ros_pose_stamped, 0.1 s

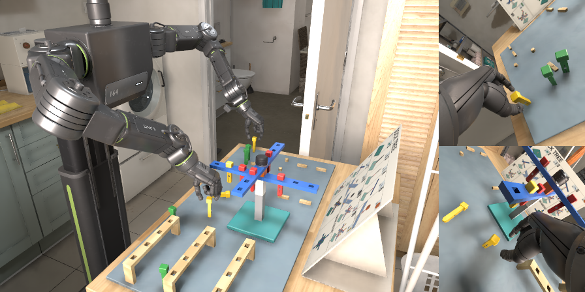R 456 -97 934, 0 0 -100, 92 40 0, 18, tips 13 18 104, 13 61 106, 5 36 63, -9 33 56, -18 33 50. L 403 383 915, 0 0 -100, -100 -4 0, 18, tips 13 -18 104, 13 -61 105, 5 -36 62, -8 -34 56, -18 -33 50. Base. Camera 860 -811 1476, -41 80 -43, 89 45 -2
right_pose: {position: {x: 0.4557, y: -0.0970, z: 0.9338}, orientation: {x: -0.549, y: -0.836, z: 0.002, w: 0.001}}
right_gripper: {position: 0.0180}
right_thumb: {thumb_x: 0.0128, thumb_y: 0.0178, thumb_z: 0.1044}
right_index: {index_x: 0.0131, index_y: 0.0607, index_z: 0.1056}
right_middle: {middle_x: 0.0051, middle_y: 0.0361, middle_z: 0.0627}
right_ring: {ring_x: -0.0087, ring_y: 0.0335, ring_z: 0.0556}
right_little: {little_x: -0.0177, little_y: 0.0329, little_z: 0.0497}
left_pose: {position: {x: 0.4030, y: 0.3826, z: 0.9153}, orientation: {x: 0.722, y: -0.692, z: 0.002, w: 0.001}}
left_gripper: {position: 0.0179}
left_thumb: {thumb_x: 0.0127, thumb_y: -0.0180, thumb_z: 0.1045}
left_index: {index_x: 0.0127, index_y: -0.0607, index_z: 0.1050}
left_middle: {middle_x: 0.0053, middle_y: -0.0363, middle_z: 0.0622}
left_ring: {ring_x: -0.0082, ring_y: -0.0342, ring_z: 0.0555}
left_little: {little_x: -0.0180, little_y: -0.0325, little_z: 0.0503}
base: {forward: 0.0000, left: 0.0000, turn_left: 0.000}

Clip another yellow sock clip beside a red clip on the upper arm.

right_pose: {position: {x: 0.4500, y: -0.0881, z: 0.9253}, orientation: {x: -0.567, y: -0.824, z: -0.002, w: 0.001}}
right_gripper: {position: 0.0179}
right_thumb: {thumb_x: 0.0129, thumb_y: 0.0177, thumb_z: 0.1044}
right_index: {index_x: 0.0130, index_y: 0.0606, index_z: 0.1056}
right_middle: {middle_x: 0.0050, middle_y: 0.0361, middle_z: 0.0628}
right_ring: {ring_x: -0.0088, ring_y: 0.0334, ring_z: 0.0557}
right_little: {little_x: -0.0173, little_y: 0.0330, little_z: 0.0494}
left_pose: {position: {x: 0.4034, y: 0.3824, z: 0.9145}, orientation: {x: 0.722, y: -0.692, z: 0.002, w: 0.000}}
left_gripper: {position: 0.0121}
left_thumb: {thumb_x: 0.0127, thumb_y: -0.0230, thumb_z: 0.1045}
left_index: {index_x: 0.0127, index_y: -0.0567, index_z: 0.1050}
left_ring: {ring_x: -0.0082, ring_y: -0.0342, ring_z: 0.0556}
left_little: {little_x: -0.0178, little_y: -0.0324, little_z: 0.0503}
base: {forward: 0.0000, left: 0.0001, turn_left: 0.000}
